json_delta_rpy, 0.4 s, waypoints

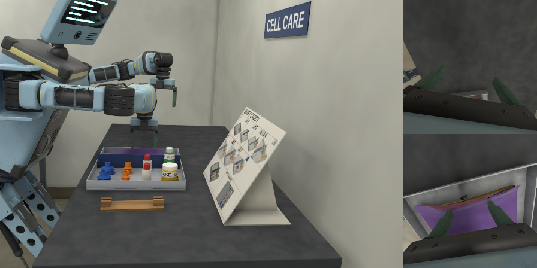R 446 -6 57, -1 0 -100, 100 5 -1, 80. L 505 273 200, 0 0 -100, 95 -30 0, 110. Base. Camera 573 -1490 462, 7 97 -22, 100 -6 5

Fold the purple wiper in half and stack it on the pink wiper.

{"right": {"position": {"x": -0.4, "y": 5.4, "z": -16.0}, "rotation": {"roll": 0.0, "pitch": -0.1, "yaw": -0.1}}, "left": {"position": {"x": 0.0, "y": -0.1, "z": -0.2}}}
